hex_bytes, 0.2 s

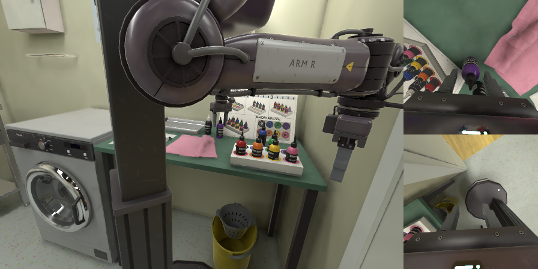R 298 185 342, 0 100 0, -65 0 -76, 49. L 109 265 970, 0 100 0, -91 0 -42, 56. Base. Camera 343, 1 32 95, 100 -4 0

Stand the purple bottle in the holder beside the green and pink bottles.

8008008008008008008D67FF7FE8787FB7F58007E4800800800
